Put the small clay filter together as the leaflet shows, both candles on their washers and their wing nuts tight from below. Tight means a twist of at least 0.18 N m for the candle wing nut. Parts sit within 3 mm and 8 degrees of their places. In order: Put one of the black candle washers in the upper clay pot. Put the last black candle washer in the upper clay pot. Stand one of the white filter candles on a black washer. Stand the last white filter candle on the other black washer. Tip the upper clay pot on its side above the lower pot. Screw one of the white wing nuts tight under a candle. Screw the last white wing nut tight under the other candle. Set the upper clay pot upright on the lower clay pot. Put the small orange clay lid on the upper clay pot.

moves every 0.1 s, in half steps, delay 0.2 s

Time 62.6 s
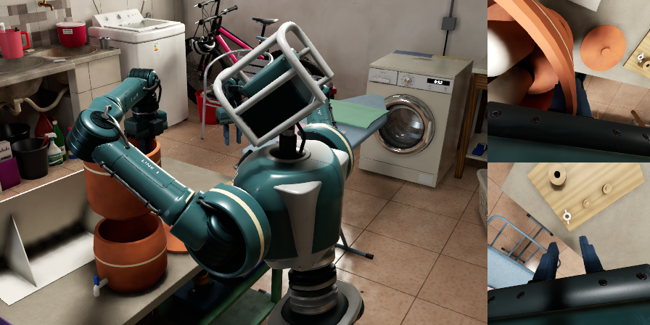C524 R490668668500600500408500462034e555616631 L436634554501600500555500583009e425587481

R504550499
R506574499
R504586499
R504592499500502502500
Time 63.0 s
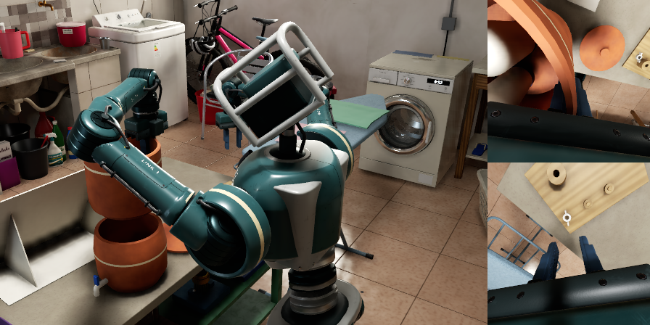C524 R490675668500600500407500462034e556619631 L436634554500600501555499583009e425587481

R504584499
R504564499
R502540500
R502518500
